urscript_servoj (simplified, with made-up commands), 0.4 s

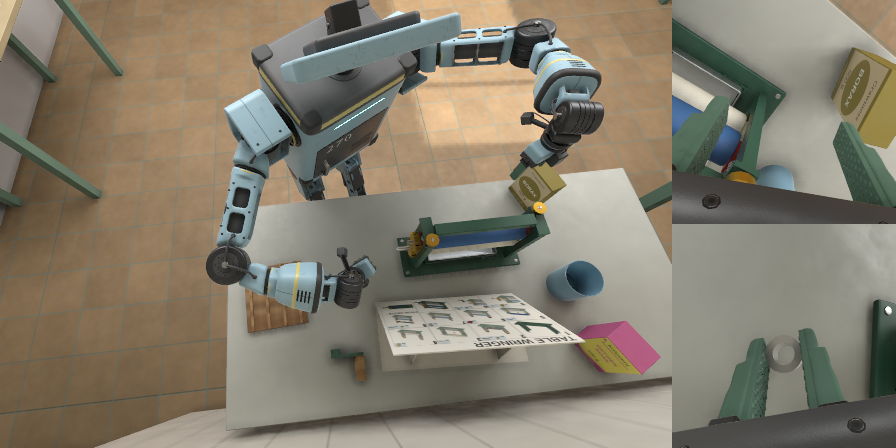R joints 83 53 -86 100 -65 73 44, 386 -187 939, -35 52 -78, 18 85 49, 24. L joints 120 48 -92 90 -79 101 -146, 498 298 1165, 0 1 -100, 15 99 1, 80. Torso joints 494. Base. Camera 577 -403 1962, -31 21 -93, 60 80 -2
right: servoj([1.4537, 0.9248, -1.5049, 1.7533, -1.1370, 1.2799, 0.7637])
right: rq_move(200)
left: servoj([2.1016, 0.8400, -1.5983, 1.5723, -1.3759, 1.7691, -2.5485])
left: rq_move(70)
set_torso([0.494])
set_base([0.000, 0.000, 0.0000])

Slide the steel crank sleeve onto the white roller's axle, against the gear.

right: servoj([1.3208, 1.0192, -1.3762, 1.8859, -1.0946, 1.0088, 0.3356])
right: rq_move(255)
left: servoj([2.1005, 0.8398, -1.5990, 1.5720, -1.3765, 1.7686, -2.5488])
set_base([0.000, 0.000, -0.0002])
